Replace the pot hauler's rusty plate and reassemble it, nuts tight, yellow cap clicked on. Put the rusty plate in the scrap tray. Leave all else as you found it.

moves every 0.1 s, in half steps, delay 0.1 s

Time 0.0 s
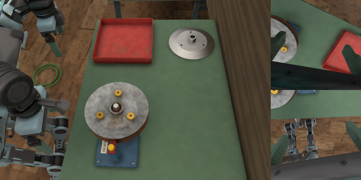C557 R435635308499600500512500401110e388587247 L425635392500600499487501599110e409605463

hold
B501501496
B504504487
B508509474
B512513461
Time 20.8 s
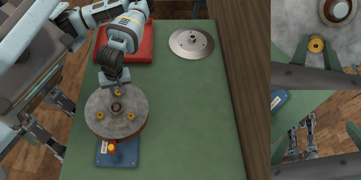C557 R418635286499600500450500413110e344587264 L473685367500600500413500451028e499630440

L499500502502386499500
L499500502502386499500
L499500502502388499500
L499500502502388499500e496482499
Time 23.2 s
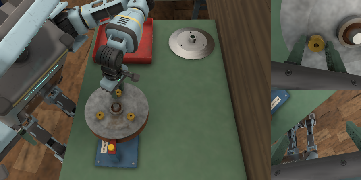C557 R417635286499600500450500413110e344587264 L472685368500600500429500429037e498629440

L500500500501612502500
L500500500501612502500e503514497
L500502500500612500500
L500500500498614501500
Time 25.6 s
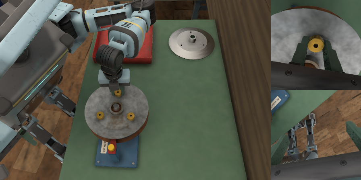C557 R418635286499600500451500413110e344587264 L473685368500600500598500518028e501642438

L500500500500388500500e498486501
L500500500500388500500
L500500500500386500500
L500500500500386500500e499484502
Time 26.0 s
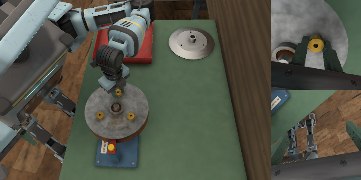C557 R417635286499600500450500413110e344587264 L473685368500600500553500585028e500640439

L500500500500388500500
L500500500500388500500
Re500502500 L500500500500386500500e499486502
L500500500500386500500
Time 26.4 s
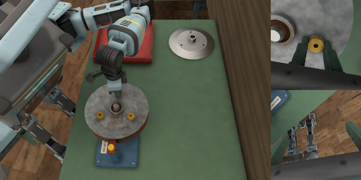C557 R418636286499600500450500413110e344587264 L473685368500600500471500596028e500636439

L500500500500388500500
L501500502500388500500e497486503
L501500502500386500500
L501500502502386499500e496480501
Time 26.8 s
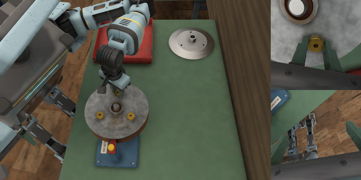C557 R417636286499600500450500413110e344587264 L473685367500600500409500542028e499634440

L501500502502388499500
L501500502500388500500
L501500502500386500500e494482502
L501500502502386499500
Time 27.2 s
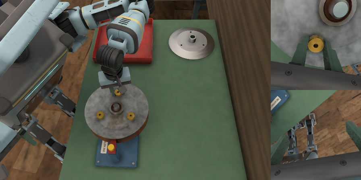C557 R418636286499600500450500413110e344587264 L473685367500600499408500460028e499630440

L499500502502388499500
L499500502502388499500
L499500502502386499500e496480499
L501500502502386499500
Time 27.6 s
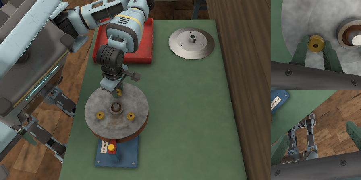C557 R418635286499600500451500413110e344587264 L473684367500600500470500405028e498627440

L501500502502388499500
L501500502502388499500e494480502
L501500502502388499500
L501500502502412499500
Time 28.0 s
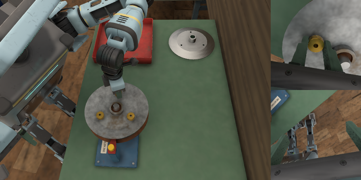C557 R417636286499600500450500413110e344587264 L473684367500600499551500414028e497623440

L501500502502456499500
hold
hold
L501502502502500499510
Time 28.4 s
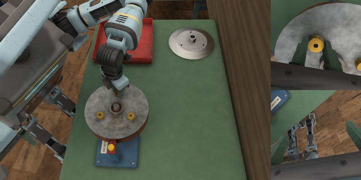C557 R417635286499600500450500413110e344587264 L473684367500600499566500425028e496622440

L501502502502500499509
hold
L500500500500502500500
L500498500500510500500
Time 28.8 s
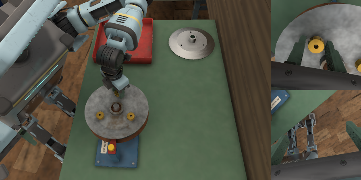C557 R418635286499600500451500413110e344587264 L473685368500600500566500425037e496622440

L500498500500548500500e500500500
L500500500500592500500
L499500498500612500500
L500500500501616502500
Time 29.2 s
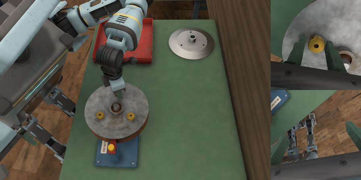C557 R417635286499600500450500413110e344587264 L473685368500600500515500401037e497624440

L500500500501616502500e504514501
L500500500500616500500
L499500498500616500500
L500502500500616500500e504516501
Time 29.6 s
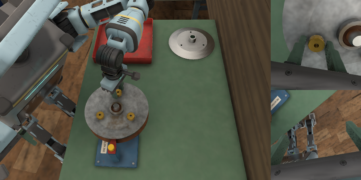C557 R417635286499600500451500413110e344587264 L473684368500600500434500425037e498628440

L500500500500616500500
L500500500501618502500
L500500500501618502500e504516499
L500500500500616500500
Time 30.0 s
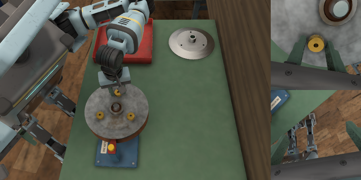C557 R418635286499600500451500413110e344587264 L473685368500600500400500502037e499632440

L500500500500616500500
L498500499501616502500e504514499
L500500500501616502500
L500500500500616500500e502510501
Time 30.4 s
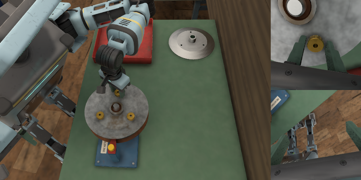C557 R418636286499600500450500413110e344587264 L473684368500600500437500578037e500635439

L500500500498616501500
L500500500500608500463
L500500500500568500500
L499500498500526500500
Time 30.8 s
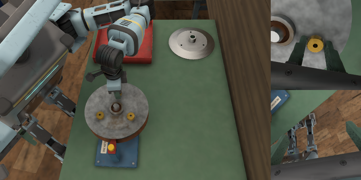C557 R418635286499600500450500413110e344588264 L473685368500600500504500600028e500638439

hold
L500500500500492500500
L500500500500450500500e499490502
L500500500500406500500
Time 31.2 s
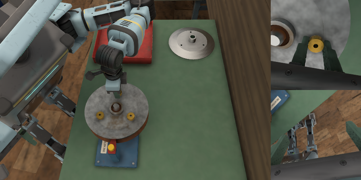C557 R417635286499600500451500413110e344587264 L473685368500600500491500600027e500637439

L500498500500388500500e496480501
L501498502500384500500
L501498502500384500500
L501498502500384500500e496484499
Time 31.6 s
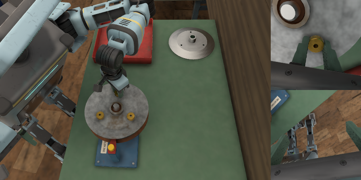C557 R417636286499600500450500413110e344587264 L473684367500600500419500559027e500634439

L501498502500384500500
L501498502500384500500e494478502
L501498502500382500500
L501498502500382500500
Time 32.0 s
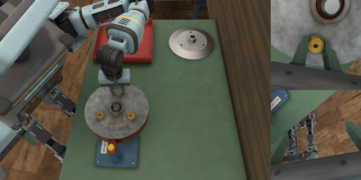C557 R417636286499600500450500413110e344587264 L473684367500600500403500476027e499630440

L499496502502384499500
L499496502502384499500e494476500
L499496502500384500500
L499496502502384499500
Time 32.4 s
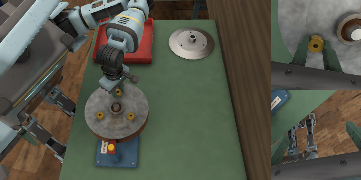C557 R418636286499600500450500413110e344587264 L473684367500600499456499410027e498627440

L499496502502384499500e494478500
L499496502502382499500
L499496502502382499500
L499496502502392499500e494478500
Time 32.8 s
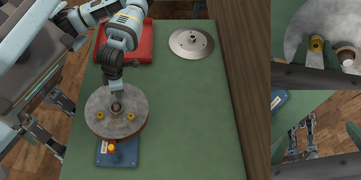C557 R418635286499600500451500413110e344587264 L473684368500600500550500413027e497623441

L501496502502432499500
hold
L500500500500496500500
hold
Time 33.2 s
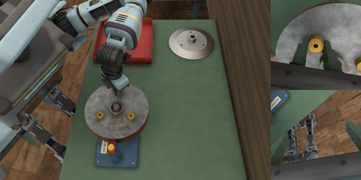C557 R418635286499600500451500413110e344587264 L473684368500600500566500425027e496621440

hold
L500486500
L506472505500504500500
L531466526500522500500
L560470549500542500500
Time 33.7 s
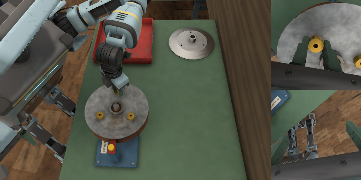C557 R417635286499600500450500413110e344587264 L474680369500600500564500423027e495621444

L582480566500552500500
L592490573500554500500
L593496577502554499500e479532579
L593498577502552499500e476526569
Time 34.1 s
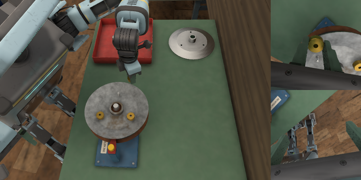C557 R418635286499600500451500413110e344587264 L491676383500600499531500405027e492628462

L595504576500554500500e478528559
L595512576499556498500
L590528574501560498500
L587542570502566499500
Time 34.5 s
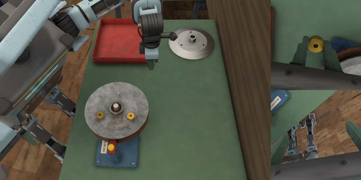C557 R418635286499600500451500413110e344587264 L511678400500600499490499400027e487635474

L579562562502570499500
L568580553500570500500
L550598542500570500500e495528512
L535608527499566498500e498524507
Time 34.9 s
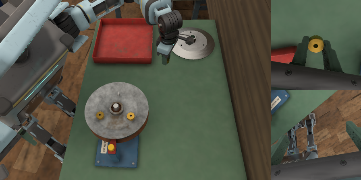C557 R418635286499600500450500413110e344587264 L527693414499600500443500418027e485642478

L518600513499554498500
L507586504500540500500
L502568499500522500500
L500552500
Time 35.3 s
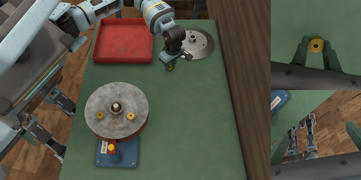C557 R418635286499600500450500413110e344587264 L531715417500600501417500444027e486646477

L498528501
hold
L498506499500500500500
hold
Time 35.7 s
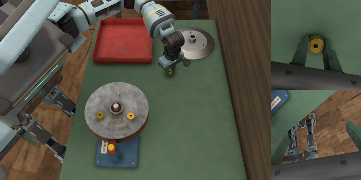C557 R417635286499600500451500413110e344587264 L531718417500600500417501444027e486647477

L498508501500500500516
hold
L500504500
hold
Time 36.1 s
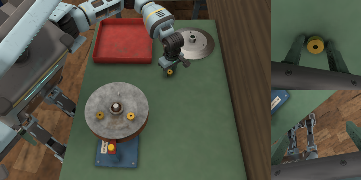C557 R418635286499600500450500413110e344587264 L531719417500600500417501444043e486648477

L499496498
L499482498
L499464498500506500500
L499434496500540500500
L495408491501578502500e499472502
